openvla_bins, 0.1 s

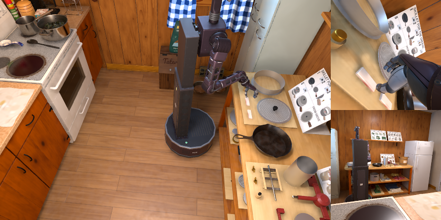R 654 -107 1742, 4 88 47, 100 0 -9, 43, tips 13 13 105, 18 68 106, 3 69 105, -10 67 102, -23 69 92. Base. Camera 1352, 0 -64 -77

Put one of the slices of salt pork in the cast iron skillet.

128 128 128 129 127 128 72 129 139 126 128 122 127 128 125 128 128 128 128 128 128 128 128 128 128
